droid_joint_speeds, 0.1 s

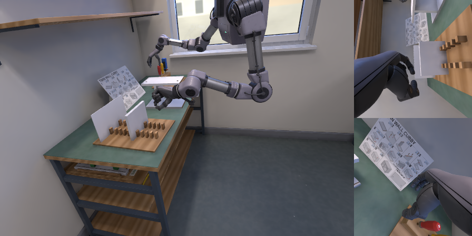R joints 21 47 81 47 -69 -6, 547 -586 1048, -2 -2 -100, 100 -3 -2, 65, tips 15 7 125, 24 87 125, 5 87 126, -14 87 122, -36 87 110. L joints -15 9 128 34 -45 -81, 480 245 1026, 80 20 -57, -38 90 -21, 6, tips 16 -31 108, 22 -62 110, 5 -43 74, -11 -40 66, -27 -38 59. Torso joints 577. Base. Camera 336 1125 1417, 4 -88 -47, -99 1 -11

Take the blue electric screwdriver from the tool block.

[0.22, -0.05, -0.20, 0.03, -0.06, -0.14, 0.32, 0.000, 0.000, 0.000, 0.000, 0.000, 0.000, 0.000, 0.000, 0.000, 0.000, 0.000, 0.000, 0.000, 0.000, 0.000, -0.04, 0.03, 0.02, 0.01, 0.02, 0.02, 0.93, 0.000, 0.000, 0.000, 0.000, 0.000, 0.000, 0.000, 0.000, 0.000, 0.000, 0.000, 0.000, 0.000, 0.000, 0.000, 0.000, 0.000, 0.000, 0.00]
